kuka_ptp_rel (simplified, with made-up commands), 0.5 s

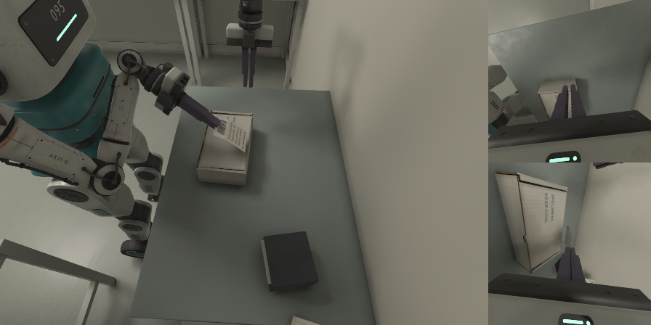R joints 20 -2 -65 115 -48 -112 -36, 443 -45 170, 81 -33 -48, 50 -4 87, 0. L joints 94 35 -99 81 -75 74 -50, 535 138 163, -1 -24 -97, 100 -7 1, 7. Torso joints 406. Base. Camera 537 -519 703, -1 54 -84, 100 3 0

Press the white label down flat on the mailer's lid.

R: PTP_REL {A1 -3.48, A2 0.61, A3 -0.18, A4 -1.81, A5 -1.89, A6 3.36, A7 2.27}
R: GRIP(0.0)
L: PTP_REL {A1 -0.17, A2 -5.38, A3 -0.49, A4 -0.46, A5 -1.22, A6 -1.09, A7 4.99}
L: GRIP(8.7)
